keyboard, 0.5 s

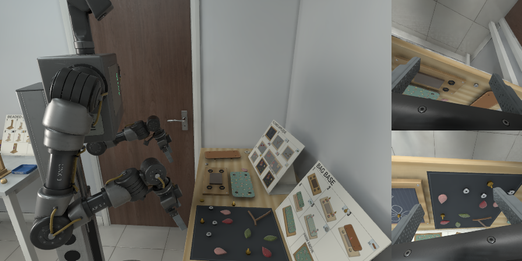R -71 571 677, 37 93 8, -22 0 98, 110. L -154 567 1155, 37 93 5, -14 0 99, 110. Base. Camera 714, -1 34 94, 100 2 0

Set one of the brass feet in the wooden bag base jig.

R> a4 f6 s3 q1 L> d11 f4 s22 e2 x15
